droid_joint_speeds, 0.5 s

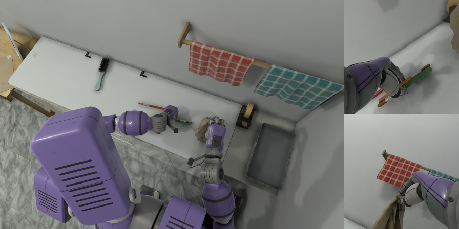R joints 13 34 -6 144 4 -44 41, 460 -155 1097, 72 29 -63, 66 -1 75, 0, tips 15 42 125, 22 51 126, 5 48 126, -13 47 121. L joints 65 29 -77 100 16 -75 76, 493 48 835, 1 -2 -100, -100 -4 -1, 16, tips 15 -29 125, 21 -60 126, 4 -60 125, -12 -58 122. Torso joints 485. Base. Camera 144 -190 1965, 30 21 -93, 39 -92 -8

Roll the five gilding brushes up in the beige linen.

[0.00, 0.00, 0.00, 0.00, 0.00, 0.00, 0.00, 1.00, 0.000, 0.000, 0.000, 0.000, 0.000, 0.000, 0.000, 0.000, 0.000, 0.000, 0.000, 0.000, -0.06, 0.31, 0.06, 0.16, 0.06, 0.16, -0.09, 0.99, 0.000, 0.000, 0.000, 0.000, 0.000, 0.000, 0.000, 0.000, 0.000, 0.000, 0.000, 0.000, 0.000, 0.000, 0.000, 0.000]
